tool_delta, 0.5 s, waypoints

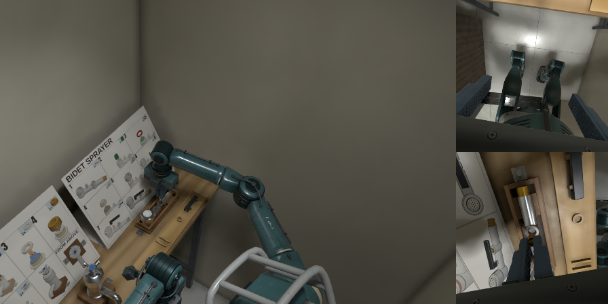R -73 1187 937, 0 100 0, 88 0 -47, 7. L -21 1036 449, 0 100 0, 56 0 83, 110. Base. Camera 2116, 10 71 70, 99 -14 0

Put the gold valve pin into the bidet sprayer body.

R500500516500500500493 L500500500 B500500500
